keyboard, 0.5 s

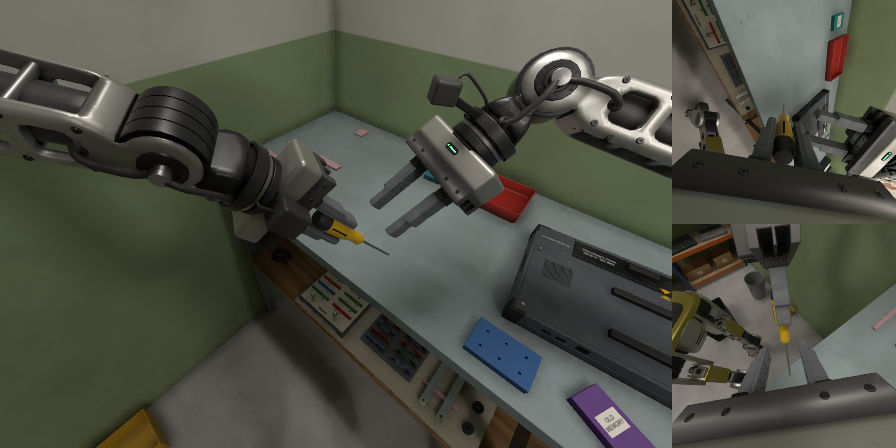R 69 257 263, -70 70 -16, -33 -12 94, 40. L 3 268 249, 65 73 21, 70 -68 21, 23. Base. Camera 1312, 0 72 69, 100 0 0

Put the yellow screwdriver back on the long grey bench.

L> d8 f2 s1 i1 q7 l2 x23
